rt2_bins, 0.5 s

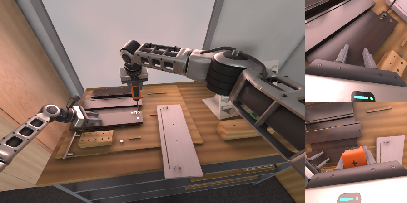R 605 27 214, 37 4 -93, 10 -99 0, 42. L 572 248 55, 42 -61 -67, -83 -56 -1, 44. Base. Camera 122 -9 542, 75 -7 -66, -10 -99 0

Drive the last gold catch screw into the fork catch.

0 128 129 128 128 128 124 181 128 128 128 128 128 128 153 128 128 128
